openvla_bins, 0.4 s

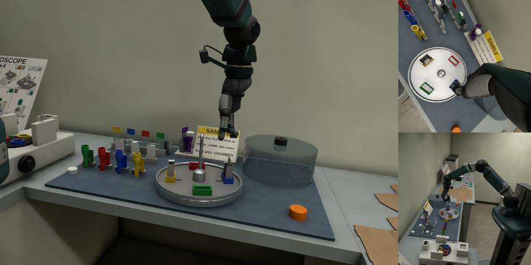R 74 10 660, 3 94 -33, -9 33 94, 0, tips 37 50 117, 22 37 76, 5 42 112. Base. Camera 313, 7 -96 -26

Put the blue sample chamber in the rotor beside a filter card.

128 128 128 128 128 128 182 114 91 127 124 176 144 129 131 107 128 128 128
